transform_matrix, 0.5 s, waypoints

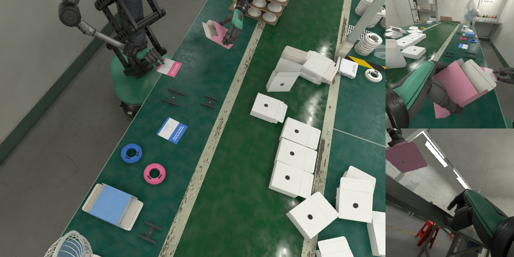R 404 -167 3, 92 10 -37, 37 5 93, 10, tips 15 29 124, 15 64 125, 6 43 73, -10 40 65, -21 39 59. L 554 116 126, -36 -56 -75, -78 62 -9, 96, tips 15 17 121, 21 -113 121, 4 -108 124, -13 -108 121, -28 -106 101. Base. Camera 1146 -831 1039, -30 41 -86, 74 67 6
right matrix: -0.107 0.367 0.924 0.404 0.994 0.046 0.097 -0.167 -0.006 0.929 -0.370 0.003; gripper: 0.010; thumb: 0.015 0.029 0.124; index: 0.015 0.064 0.125; middle: 0.006 0.043 0.073; ring: -0.010 0.040 0.065; little: -0.021 0.039 0.059
left matrix: -0.516 -0.777 -0.361 0.554 -0.550 0.623 -0.556 0.116 0.657 -0.088 -0.749 0.126; gripper: 0.096; thumb: 0.015 0.017 0.121; index: 0.021 -0.113 0.121; middle: 0.004 -0.108 0.124; ring: -0.013 -0.108 0.121; little: -0.028 -0.106 0.101
base: 0.000 0.000 0.000

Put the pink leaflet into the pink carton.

right matrix: -0.108 0.373 0.921 0.408 0.994 0.044 0.099 -0.166 -0.003 0.927 -0.376 0.002; gripper: 0.000; thumb: 0.014 0.036 0.125; index: 0.016 0.058 0.125; middle: 0.007 0.043 0.074; ring: -0.010 0.041 0.066; little: -0.021 0.039 0.060
left matrix: -0.516 -0.777 -0.362 0.554 -0.550 0.624 -0.555 0.116 0.657 -0.087 -0.749 0.126; thumb: 0.014 0.007 0.124; index: 0.021 -0.103 0.125; middle: 0.004 -0.104 0.125; ring: -0.012 -0.106 0.121; little: -0.028 -0.106 0.102
